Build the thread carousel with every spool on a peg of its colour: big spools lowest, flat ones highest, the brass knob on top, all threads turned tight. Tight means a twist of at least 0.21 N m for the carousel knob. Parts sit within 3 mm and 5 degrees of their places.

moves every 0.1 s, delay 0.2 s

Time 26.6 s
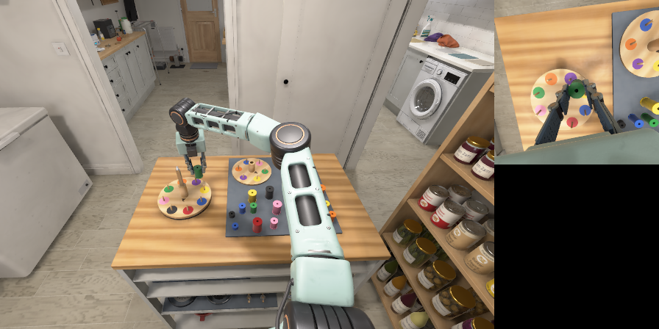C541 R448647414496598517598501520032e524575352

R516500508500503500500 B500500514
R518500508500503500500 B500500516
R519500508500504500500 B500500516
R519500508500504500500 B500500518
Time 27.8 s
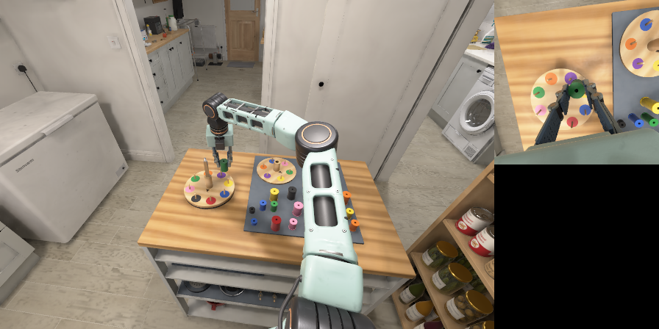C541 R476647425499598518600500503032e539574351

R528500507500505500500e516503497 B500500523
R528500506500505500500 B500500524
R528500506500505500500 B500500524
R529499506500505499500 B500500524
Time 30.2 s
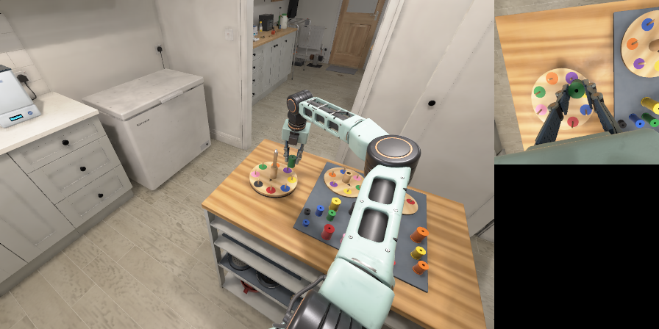C541 R548647431506598517593500462032e574574337

R518500498500503500500 B500500515
R517500498500503500500 B500500514
R515500497500502500500 B500500513
R514500497500502500500 B500500512
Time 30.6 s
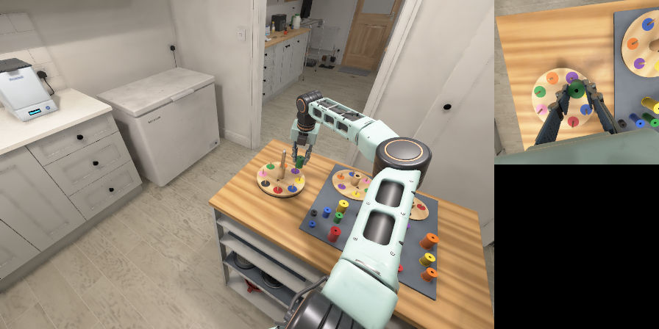C541 R556647430507598516591501458032e577574334

R512500497500502499500 B500500510
R511500498500502499500 B500500509
R509500498500502500500 B500500508
R508500498 B500500507
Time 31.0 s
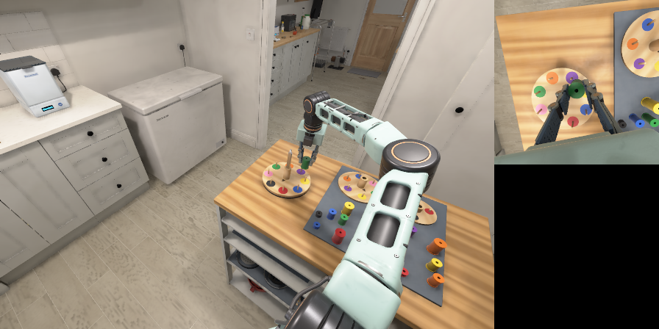C541 R561647428508598516589500455032e579574333

R507500499500501500500 B500500506
R505500499500501500500 B500500505
R504500499
B500500502
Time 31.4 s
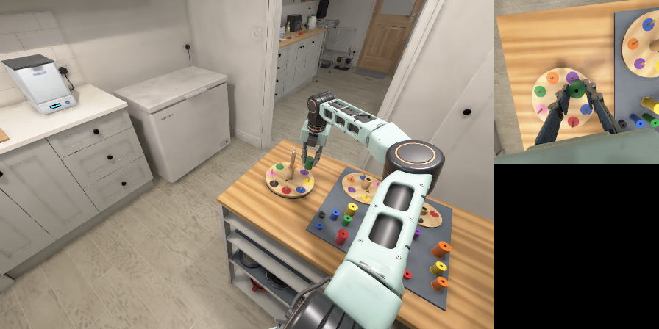C541 R564647428508598516589500454032e580574332

hold
R500500500
hold
hold
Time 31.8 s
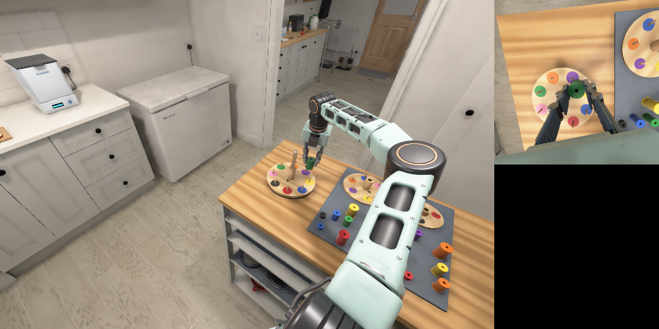C541 R565647428508598516589500454032e581574331

hold
R500494500e497492501
R497489501e493484501
R486489507e483482508
R473494515e475490516
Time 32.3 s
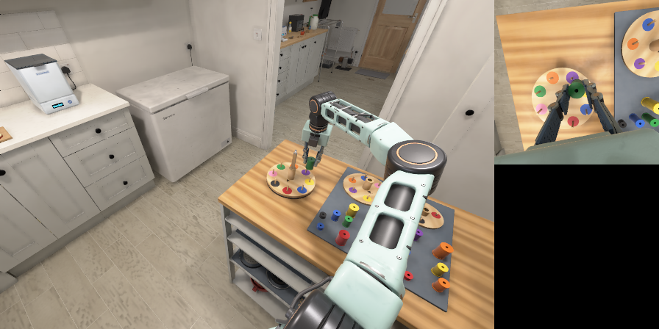C541 R565645428508598516589500453032e579570331

R462500522
R457506524500501499500
R456508524
R460508522
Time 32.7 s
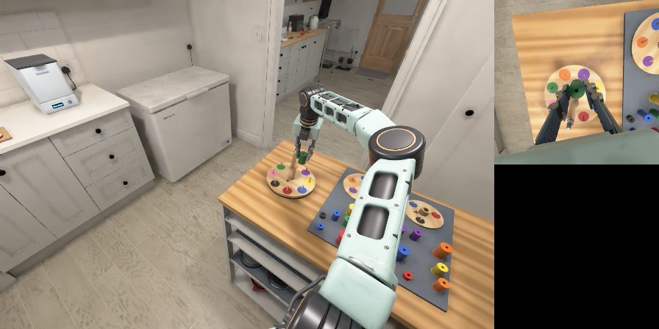C541 R552644435508599515589500453032e566570341

R473509515
R487508508
R496504503
hold
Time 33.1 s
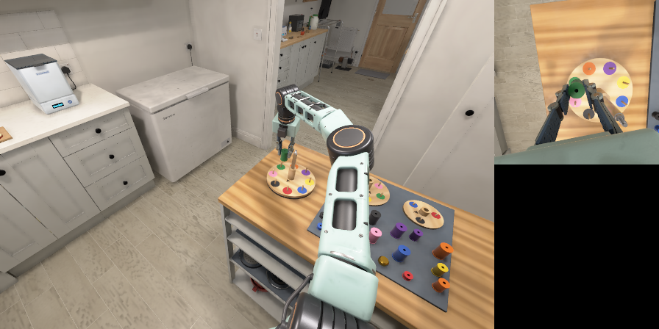C541 R538648442509598515588499453032e554575347

hold
hold
R500505499
R500511498
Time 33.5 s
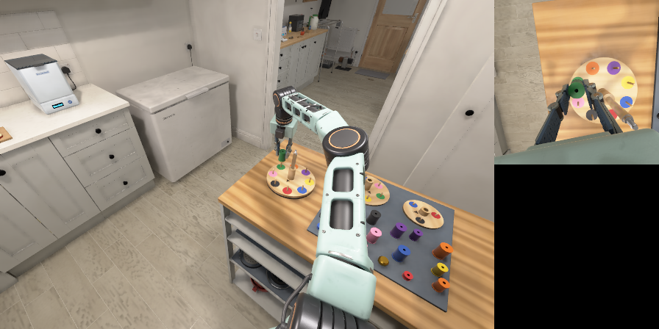C541 R537648443509598516588500453032e553575347

R500517499
R500521500
R499521500
R499516500e498502501
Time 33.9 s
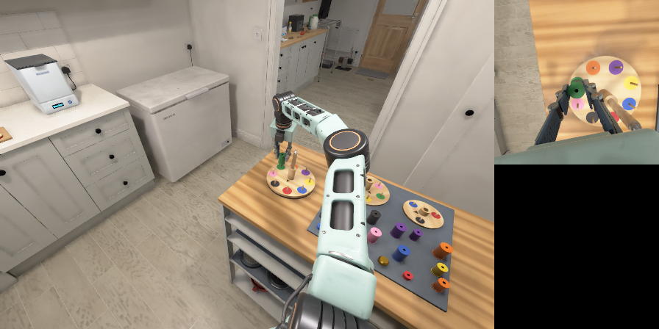C541 R537655443509598515588500453032e554578348

R500507500e497496500
R500501500
hold
hold
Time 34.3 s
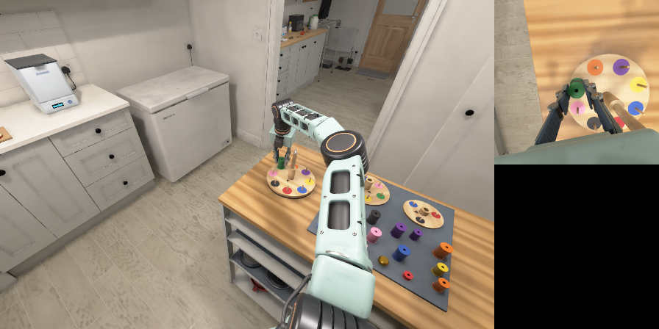C541 R537659443509598516588500453032e554578348

R500500500500500500516
hold
hold
hold
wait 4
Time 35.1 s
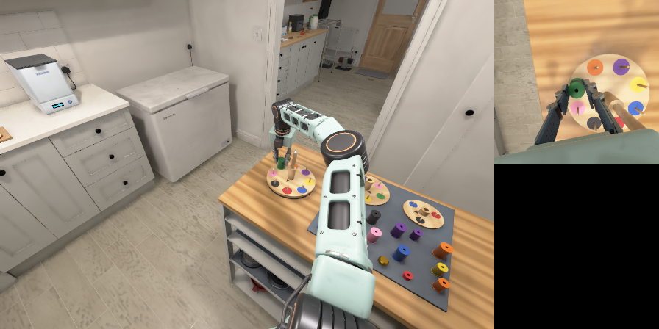C541 R537659443509598516588500453046e554578348

R500496500
R500489500
R502479499
R505470499
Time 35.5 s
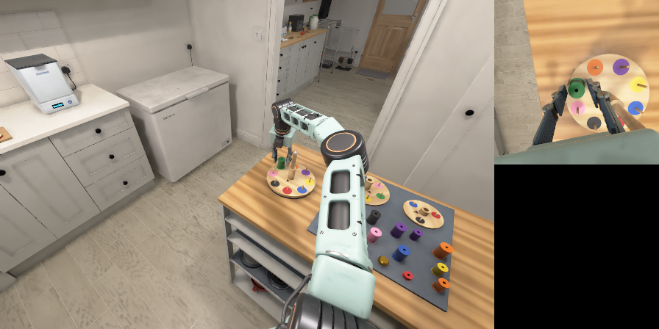C541 R537658443509598516588500453048e554577347

R514470497
R529480493499500501500
R540490488498500501500
R545499482497500501500
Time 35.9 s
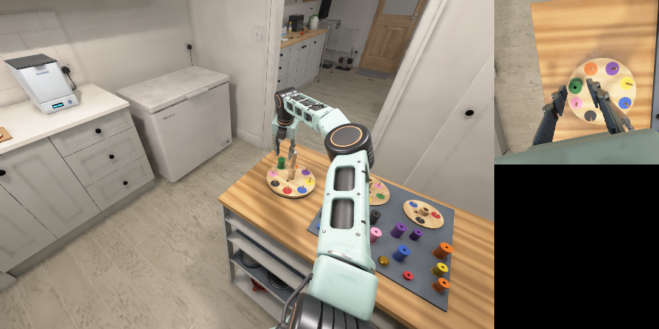C541 R541646442509598516588500453048e558571345

R542503476497500501500
R539504469497501502500
R534504463497500502500
R532504459497500502500
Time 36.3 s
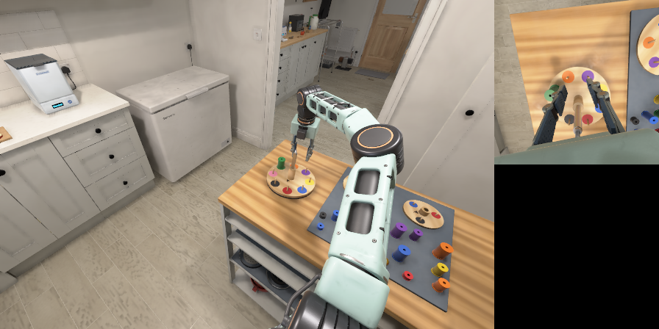C541 R560646433507599512588500453048e572568336

R528504457496500502500
R526504457496500502500
R526504457496500502500
R527504456496500502500
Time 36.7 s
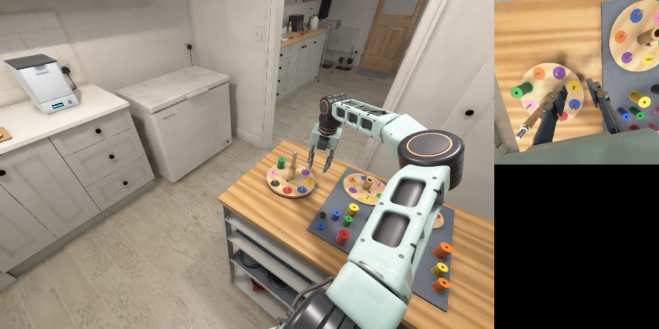C541 R573648415504600508588500453048e587563322

R526504457496500502500
R525504457496500501500
R526504457497500501500
R525504458497500501500
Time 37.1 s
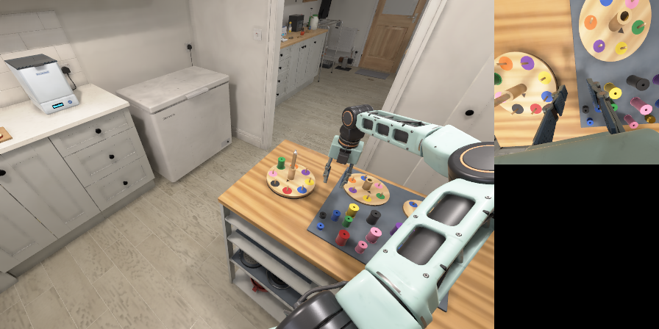C541 R585649396502600504588500453048e596560306

R521502466497500501500e512499472
R514501477
R508502488
R503501496
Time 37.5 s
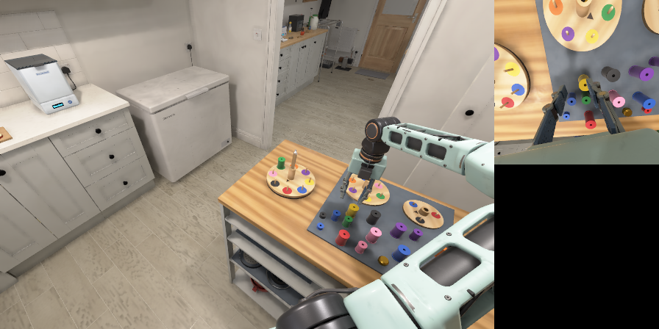C541 R595650379500600501588500453048e602558293

hold
R500500500
hold
R500503500
